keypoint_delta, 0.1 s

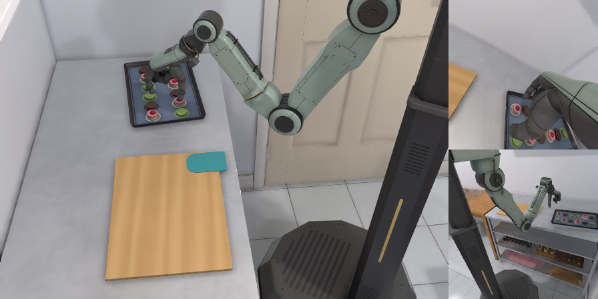R -174 861 1227, -4 100 1, -97 -4 25, 47, tips 22 10 149, 20 102 150, 8 52 89, -13 49 79. Base. Camera 1796, 0 67 75, 100 0 0

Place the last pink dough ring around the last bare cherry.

R517487485508500499499502501t500499500i500500500m500500500r500500500 B500500500
